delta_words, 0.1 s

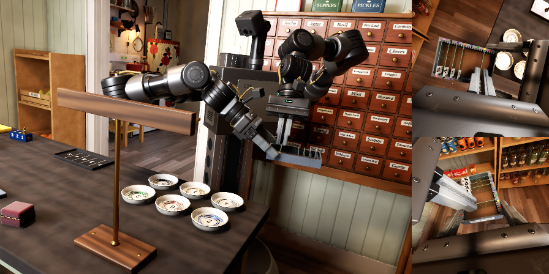R 205 210 752, 78 58 -25, -31 0 -95, 86. L 224 192 764, -13 91 -40, -95 0 31, 6. Camera 378, 2 25 97, 100 -10 0

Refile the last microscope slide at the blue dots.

R right 0 tipaway 0 close 10 L up 1 close 3
